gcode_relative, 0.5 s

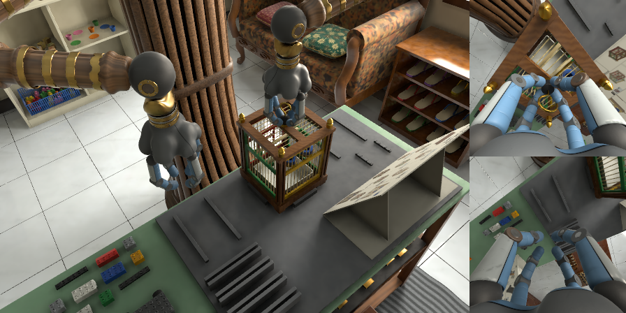R 521 -358 340, 0 0 -100, 97 26 0, 31, tips 0 -25 179, 24 0 179, 0 25 179, -25 0 178. L 479 3 292, 1 0 -100, 4 100 0, 20, tips 0 20 178, 20 0 178, 0 -20 178, -20 0 178. Base. Camera 1054 -528 973, -58 35 -73, 58 81 -7

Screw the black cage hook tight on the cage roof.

T1 G91 G1 X0.0 Y0.0 Z0.0 A0.0 B0.0 C0.0 S30.6
T2 G91 G1 X0.0 Y-0.2 Z-0.1 A0.1 B0.2 C-52.7 S5.9
